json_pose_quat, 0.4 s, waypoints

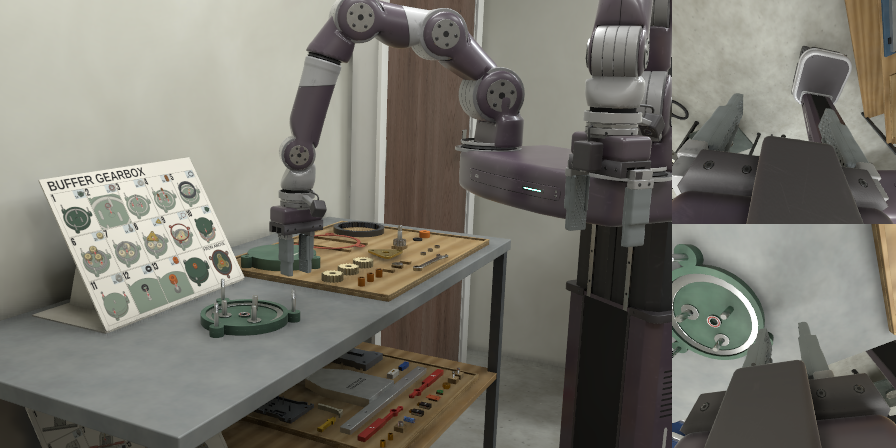R 435 -277 87, 1 0 -100, -96 -28 -1, 35. L 248 341 274, 0 0 -100, 0 -100 0, 94. Base. Camera 980 1118 483, -40 -89 -20, -91 41 1
{"right": {"position": [0.435, -0.277, 0.087], "rotation": [0.004, -0.801, 0.599, -0.002], "gripper": 0.035}, "left": {"position": [0.248, 0.341, 0.274], "rotation": [0.000, 1.000, 0.000, -0.001], "gripper": 0.094}, "base": [0.000, 0.000, 0.000]}

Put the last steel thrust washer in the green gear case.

{"right": {"position": [0.293, -0.358, 0.083], "rotation": [0.001, -0.840, 0.542, 0.002]}, "left": {"rotation": [0.000, 1.000, 0.000, 0.000]}}
